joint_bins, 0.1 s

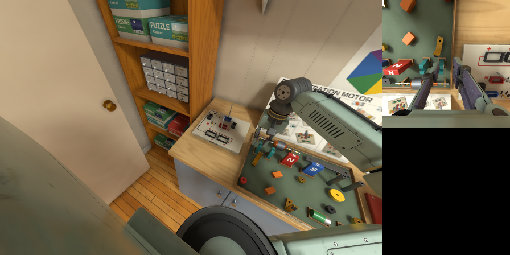R joints 61 99 -79 110 102 -97 51, 678 -39 114, -1 0 -100, 0 100 0, 30. Torso joints 609. Base. Camera 225 42 560, 59 36 -72, 52 -85 0

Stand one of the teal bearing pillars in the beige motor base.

127 127 126 123 125 128 123 63 128 128 128 128
